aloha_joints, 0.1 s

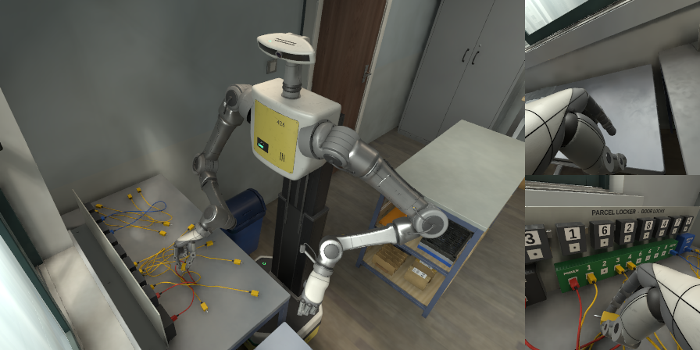R joints 16 23 -69 103 -23 -84 133, 510 -58 86, 36 35 -87, 69 -72 0, 3, tips 16 37 134, 18 64 135, 7 49 67, -11 47 60. L joints -34 53 -30 132 -18 -57 92, 301 370 117, 9 -15 -98, -86 -50 0, 18, tips 15 -27 135, 16 -75 136, 7 -47 80, -11 -43 72. Torso joints 916. Base. Camera 845 702 1146, -55 -57 -61, -74 67 4
[-0.599, 0.927, -0.521, 2.300, -0.312, -0.998, 1.609, 0.17, 0.015, -0.027, 0.135, 0.016, -0.075, 0.136, 0.007, -0.047, 0.080, -0.011, -0.043, 0.072, 0.281, 0.406, -1.197, 1.793, -0.407, -1.460, 2.323, 0.03, 0.016, 0.037, 0.134, 0.018, 0.064, 0.135, 0.007, 0.049, 0.067, -0.011, 0.047, 0.060, 0.916, 0.000, 0.000, 0.000]

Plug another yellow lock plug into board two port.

[-0.599, 0.926, -0.521, 2.298, -0.313, -0.997, 1.609, 0.17, 0.015, -0.027, 0.135, 0.016, -0.074, 0.136, 0.006, -0.047, 0.081, -0.011, -0.043, 0.072, 0.281, 0.342, -1.139, 1.734, -0.415, -1.562, 2.385, 0.00, 0.020, 0.070, 0.119, 0.023, 0.033, 0.120, 0.007, 0.049, 0.068, -0.011, 0.047, 0.060, 0.917, 0.000, 0.000, 0.000]
